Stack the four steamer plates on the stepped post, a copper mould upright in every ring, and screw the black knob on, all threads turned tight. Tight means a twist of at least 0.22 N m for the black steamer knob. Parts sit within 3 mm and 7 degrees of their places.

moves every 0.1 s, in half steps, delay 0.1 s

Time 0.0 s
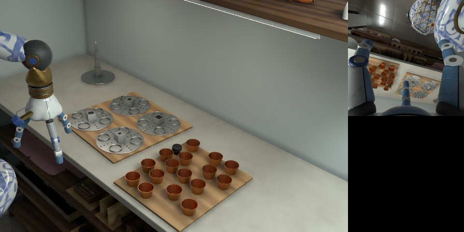C530 R419659486501600501445500584142t500418647i571541647m429541647e339580484

hold
B502502501
B506508503
B511517506
B517526509
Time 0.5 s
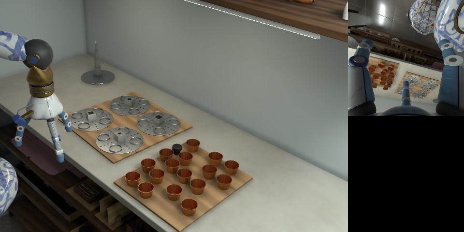C530 R419659487501600501445500584142t500418647i571541647m429541647e339580486

B523533513
B528540515
B532547518
B534552519
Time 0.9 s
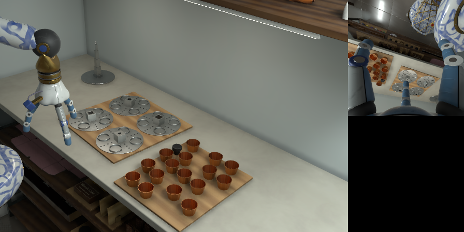C530 R419659510500600501442500581142t500418647i571541647m429541647e339580502

B537555520
B540558521
B540559522
B540560522
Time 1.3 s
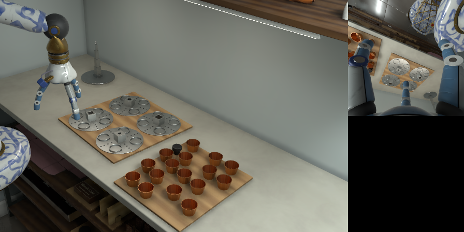C530 R418659539500600501438500578142t500418647i571541647m429541647e338580529

B538557521
B536553520
B533549519
B529543516
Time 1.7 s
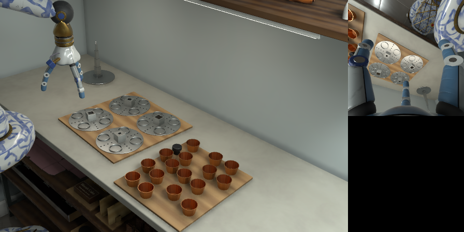C530 R414659576500600501432500574142t500418647i571541647m429541647e336580558

B525537513
B521530511
B515521508
B509513505
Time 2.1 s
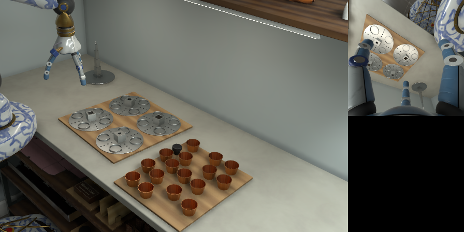C530 R410659596500600500430500571142t500418647i571541647m429541647e333580578

hold
hold
hold
hold
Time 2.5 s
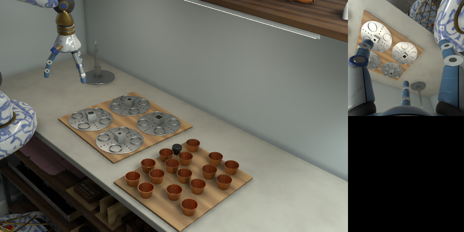C530 R410659599500600501429500571142t500418647i571541647m429541647e332580582

hold
hold
R510498503503506500500t500504500i496498500m504498500
R524500505504512501500t500510500i492495500m508495500
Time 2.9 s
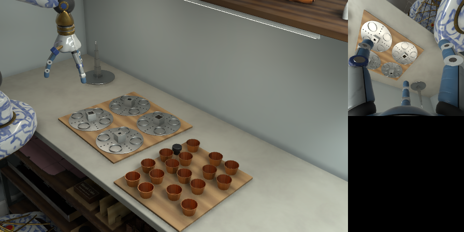C530 R410659600500600501430500571142t500418647i571541647m429541647e332580582

R542514511507522500500t500512500i490494500m510494500
R557530514512530501500t500510500i491495500m509495500
R564540514513534499500t500507500i491495500m509495500
R565542516513536499500t500505500i491495500m509495500
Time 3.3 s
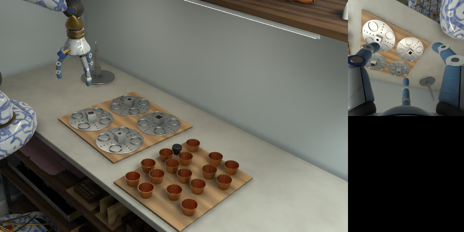C530 R419663602500600507443494582120t500432647i559534647m441534647e339580588

R564540514513536499500t500505500i491495500m509495500
R565540516514536498500t500506500i491495500m509495500
R565540516514536498500t500507500i491495500m509495500
R564542517514536498500t500508500i490494500m510494500
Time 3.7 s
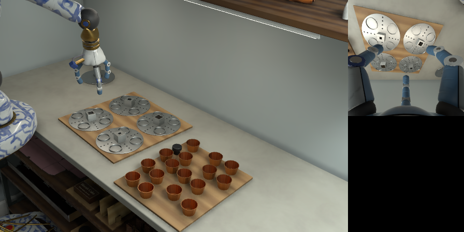C530 R433671605502599516465486593098t500439647i548528647m452528647e353582598

R567542517514536498500t500508500i490494500m510494500
R565542516514536498500t500508500i490494500m510494500
R564540517516534499500t500508500i495497500m505497500
R564540517516536499500t500508500i495497500m505497500
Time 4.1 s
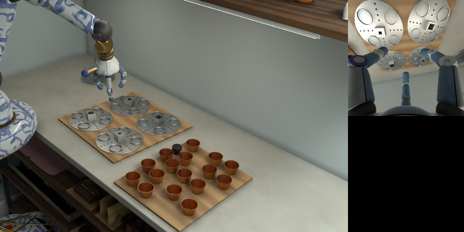C530 R446680609507597524490477597074t500449647i536521647m464521647e367586604

R565540516514536498500t500511500i496498500m504498500
R564540517514536498500t500503499i494497498m506497498
R566542518514536498500t500513497i482490494m518489494
R564542517514536498500t500504500i500499500m500499500
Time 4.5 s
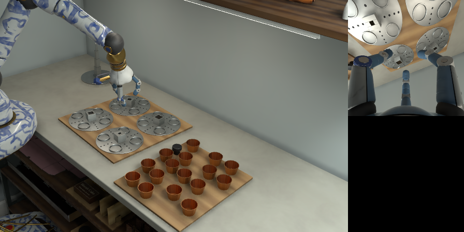C530 R460688613514594531514467593059t500459647i530518646m470518646e379593608

R563540516513536499500t500509499i494496499m506496499
R564540517514536501500t500498501i508505502m492505502e547540514
R566540518514536498500i506504501e544542515
R564540517514536498500t500497501
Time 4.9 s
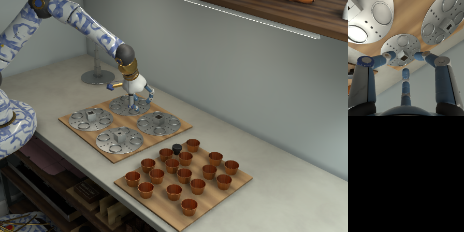C530 R474697616521591535537460584049t500465646i527516645m473515646e389601610

R560540516514536498500m497502501
R557540514511532498500
R539540511508522499500
R520534507
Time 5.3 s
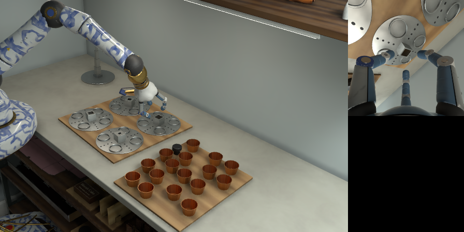C530 R486705619529588536555453569057t500463647i532518646m468518647e397610612

R506522502502504497500
hold
hold
hold
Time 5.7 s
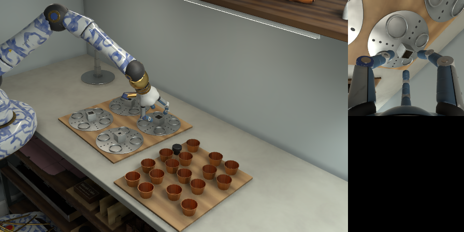C530 R488709620531588537556452567057t500463647i532518646m468518647e400613612

hold
hold
hold
R499498502
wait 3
Rt500515501i499499501m501500500
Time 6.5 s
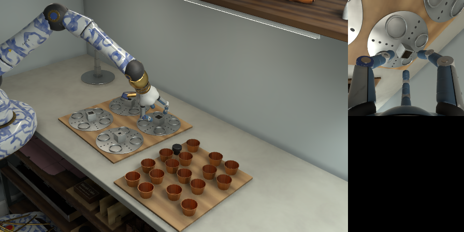C530 R488709620532587537556452567057t500463647i532518646m468518647e400613612

hold
Rt500516499i499499500
hold
hold
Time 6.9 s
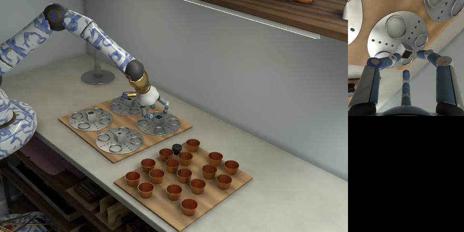C530 R488709620532587537556452567046t500478647i531518647m469518647e400613612

hold
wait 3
R502514501
R500530503
R502538504502500501500
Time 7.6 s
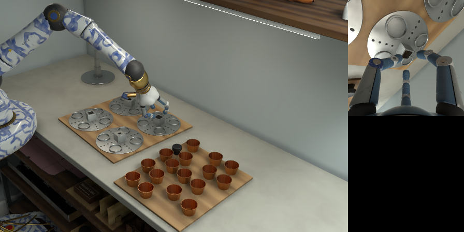C530 R488710620532587537556451567043t500483646i531517647m469518647e400613612

R502538504
R505530506
R507522508
hold
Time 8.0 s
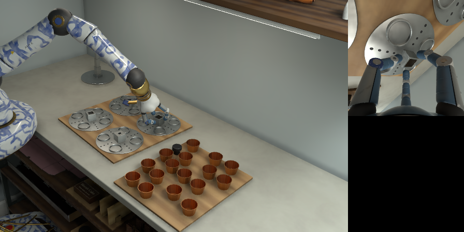C530 R488717621531587537557451567043t500483646i531517647m469518647e403617612

hold
R499500502
hold
R500500500
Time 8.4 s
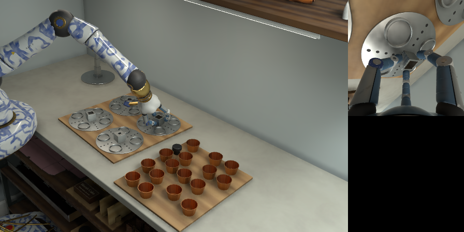C530 R489718622531587537557451567043t500482646i531517647m469518647e404618612

hold
Rt500501501
R501500498
hold
Rt500500499
Rt500500498
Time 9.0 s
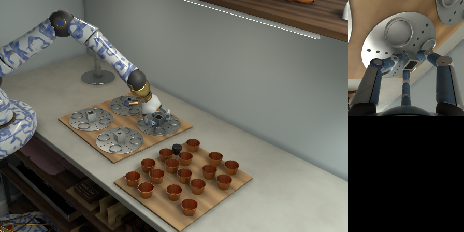C530 R489719622531587537557451567043t500483647i531517647m469518647e404618612

Rt500500498
Rt500499500i495497500m505497500
Rt500498501i490495500m510494500
Rt500498501i490494500m510494500
Ri490494500m511493500
Rt500502499i497498498m503498498
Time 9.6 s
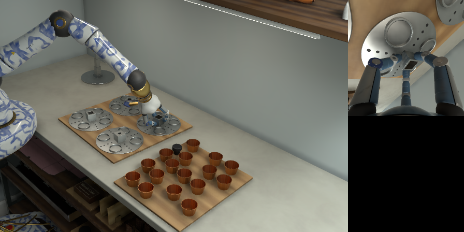C530 R489719622531587537556451567033t500481646i524514647m476514647e404618612

Rt500512495i485492493m514492493
Rt500521489i473485483m526486483
Rt500526484i465481475m535481475
R500486500i465482476
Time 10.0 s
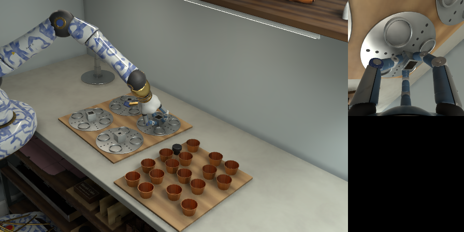C530 R489719622531587537557451567027t500485645i523511646m478511646e404618612

R500464500t500522486i465484477m534484477
R491444513500494500500t500521487e477472511
R474430536500486500500e465462517
R458430561500478500500i465485477e459458519
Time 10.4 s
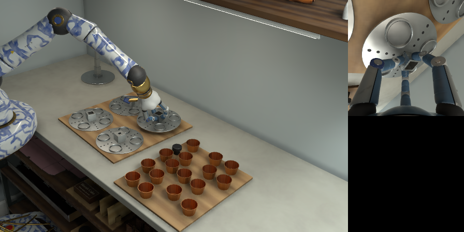C530 R489713622531587538556451567024t500488644i522510645m479510645e402615613

R450438575500472500500e457460518
R444448583500466500500e459466519
R442450586500466500500
R442450586502466501500m535485477
